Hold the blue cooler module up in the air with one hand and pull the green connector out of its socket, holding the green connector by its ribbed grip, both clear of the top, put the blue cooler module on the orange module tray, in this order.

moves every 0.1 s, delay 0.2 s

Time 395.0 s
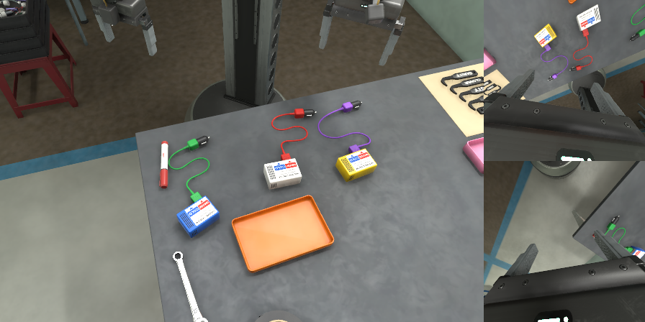C556 R435640424500600500591500458110e419540484 L555619392500600500409500541110e593541442

hold
L501500500
L504500499499500501500
L510500498497501502500
L518502498496502504500
L524505498495503505500
L527508497493505506500
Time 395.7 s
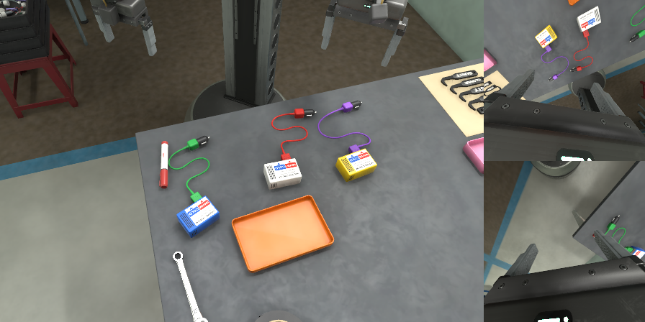C556 R435640424500600500591500458110e419541484 L557619391499600498409499542110e595542443

L529511496492506507500
L527516496491507508500
L523521496490508508500
L517525496489510508500e541552511
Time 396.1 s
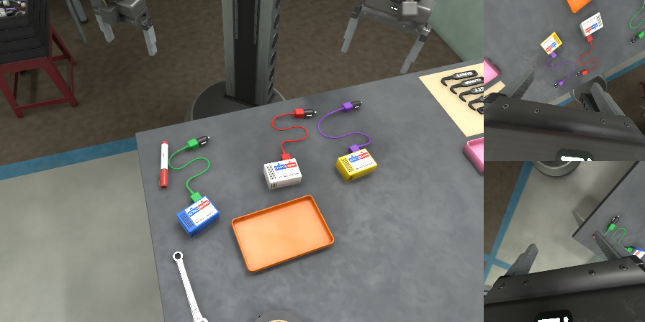C556 R435640424500600500591500458110e419541484 L568622390489599490412496548110e610550449

L509529495489511508500
L498531494488512508500
L488531493487513508500
L478528492487515507500
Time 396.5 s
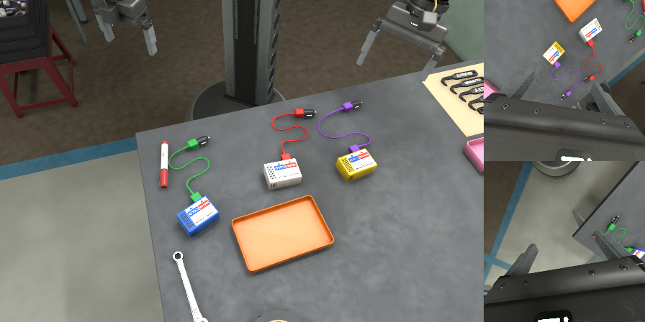C556 R435640424500600500591500458110e419540484 L575632388475594477421493561110e628571454

L470524491487515506500
L464520491487514506500e499555485
L461514491488513505500e494547485
L462510493489512504500e490542485
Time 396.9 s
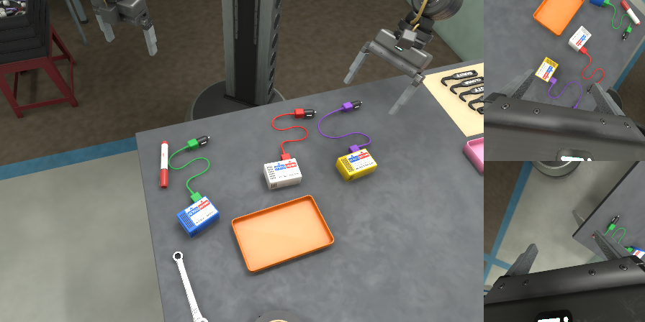C556 R435640424500600500591500458110e419540484 L567644384459585468436498577110e634598452

L464504493489511504500e487535483
L470503496491509503500
L477501497494507502500
L486499499496504501500
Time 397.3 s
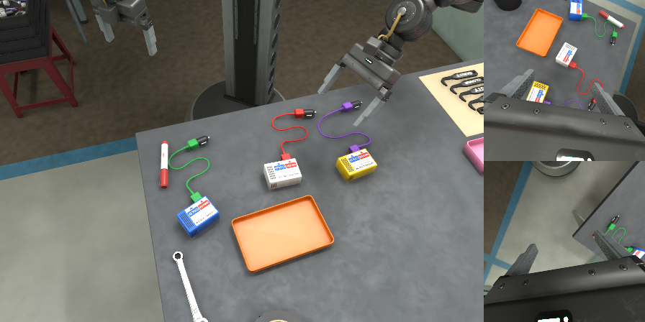C556 R435639424500600500591500458110e419540484 L552649381447576463451508587110e630617446

L494499499
hold
hold
R504502494497506498486 L491503495501499500475
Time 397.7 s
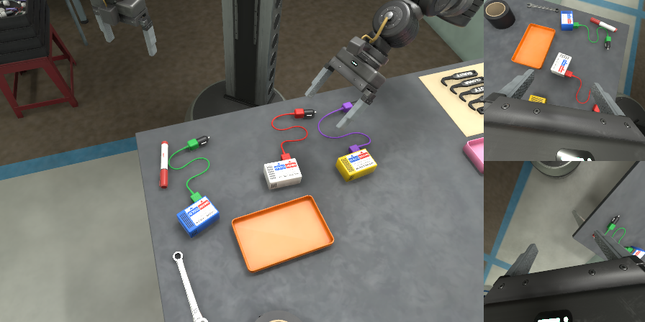C556 R435640424500600500591500458110e419540484 L545649380443573461457513589110e627621443

R508504488494513496471 L481506488502498499500e480512477
R512507480492520494500 L470509481503498499500e470510467
R515509475490524492460 L463510476504497498500e467503464
R519510474490526490472e480520488 L459510474504497498500e462498462
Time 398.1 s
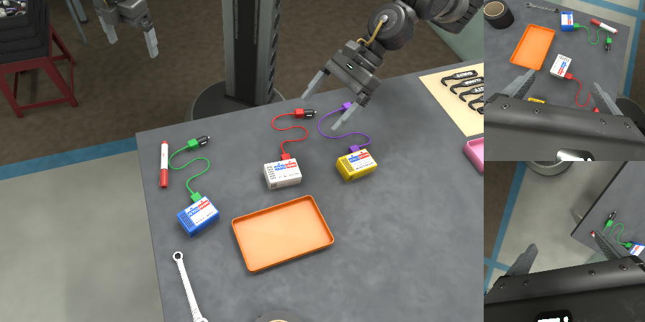C556 R437640422502600496587496451109e417542483 L541650378444573462455512589099e623624438

R519508474490527489472e479522488 L460508474504497498500e462493465
R517508474490527488500 L460508475503497498500e463490469
R518508474491526487485 L460509475503496498500e462486471
R519508474492525485500 L460509475503496498500e462484474
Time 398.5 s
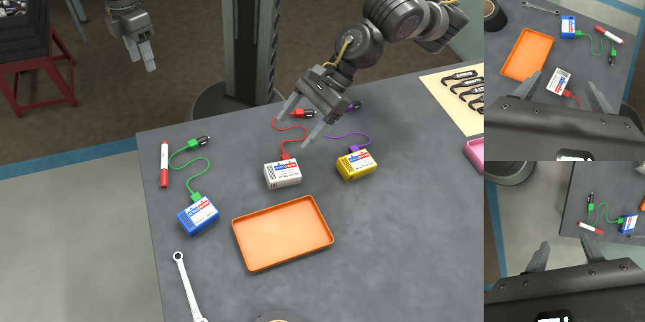C556 R444644411511597480562478425053e410549479 L525655368447577464452508588085e608624423

R519508474492525484500 L460509474503496498500e460484476
R518508474492525483500 L460510473503496499500e457489478
R517507474493524482500 L460511474504496499500
R518507474494523481500 L461512475504497498500
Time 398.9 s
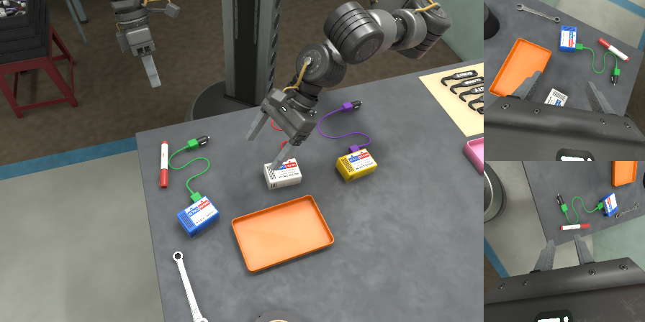C556 R452648400519591463524459412038e406558474 L508659357451580465448506585085e591618411

R519507474494522480500 L460513475503497498500
R518507474494521479500 L461516475503496498500
R518507475495521479500 L462519476503496498500
R518507475496520478500 L465523478503496498500
